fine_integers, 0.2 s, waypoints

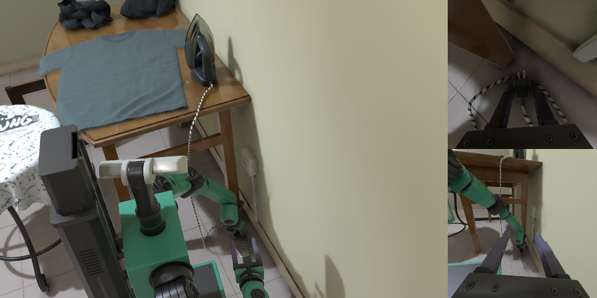R 298 42 474, 12 99 -11, 99 -13 -6, 54. L 363 485 19, 18 36 -92, 78 -61 -9, 34. Camera 114 -929 1661, 13 77 -63, 97 -24 -10
29788,4237,47364,-14077,-11729,-12038,5383,36320,48513,1950,-25733,-12268,-4680,3447

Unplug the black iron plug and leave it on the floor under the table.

29832,4264,47356,-13982,-11766,-11995,5383,34220,48591,1599,-25646,-12294,-4804,0
